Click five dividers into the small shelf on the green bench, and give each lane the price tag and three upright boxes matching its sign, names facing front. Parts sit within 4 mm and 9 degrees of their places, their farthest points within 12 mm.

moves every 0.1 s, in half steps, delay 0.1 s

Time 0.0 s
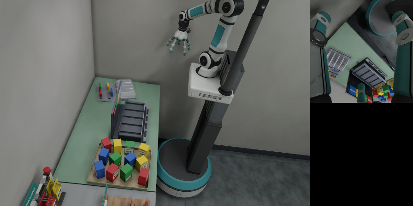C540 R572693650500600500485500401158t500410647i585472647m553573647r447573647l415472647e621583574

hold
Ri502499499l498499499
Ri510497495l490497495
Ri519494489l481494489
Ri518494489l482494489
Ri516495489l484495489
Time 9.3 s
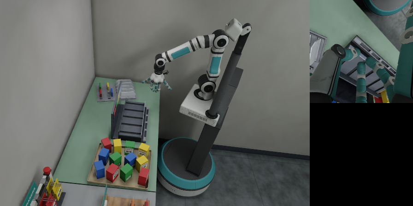C540 R535749585500600500478500403017t500483646i609465633m510514646r490513647l391465633e624638588

R477494515
R453494526500496500500
R428500539500486500500
R413508545500478500500
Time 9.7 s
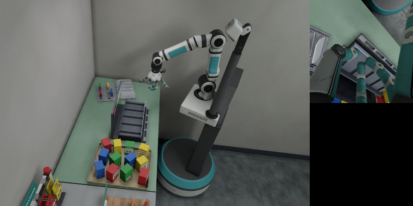C540 R528748588500600500480500402017t500483646i609465633m510514646r490513647l391465633e620638588

R408516550500470500500
R411526552501466502500
R417540552501464502500
R422552549501466502500
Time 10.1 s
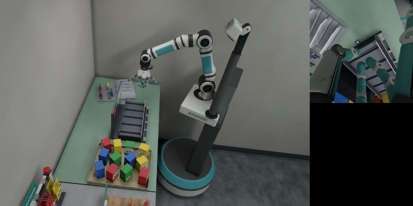C540 R508753599501600500502500400017t500483646i609465633m510514646r490513647l391465633e601642590

R425562544501470502500
R427566537501476502500
R429564534501486502500
R438558530
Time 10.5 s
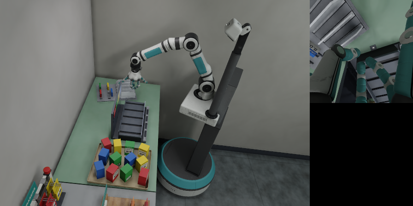C540 R492766608501600500522500403017t500483646i609465633m510514646r490513647l391465633e581651595

R458550520
R478536510
R493516504
hold
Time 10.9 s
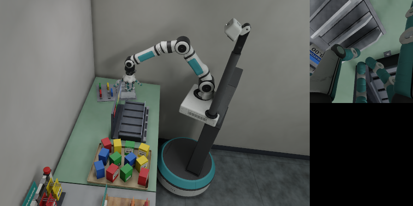C540 R483776611501600500523500403017t500483646i609465633m510514646r490513647l391465633e570660598

hold
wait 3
R504498499
hold
hold
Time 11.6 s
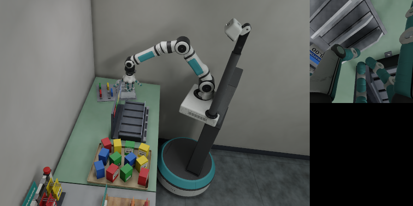C540 R483776611500600500523500403017t500483646i609465633m510514646r490513647l391465633e570660598

hold
R501512502
R501528504
R501536504
